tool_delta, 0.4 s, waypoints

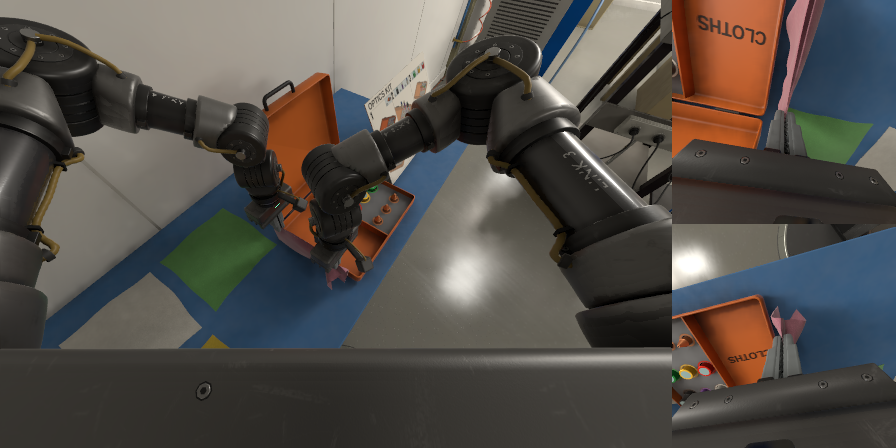R -3 563 251, -1 100 0, -58 0 -81, 2. L -153 564 357, 1 100 0, -58 1 -82, 3. Base. Head 0 57. Camera 703, 0 84 54, 100 0 0

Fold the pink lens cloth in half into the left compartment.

R500500506501500500499 L500500506501500500498 B500500500 E496499
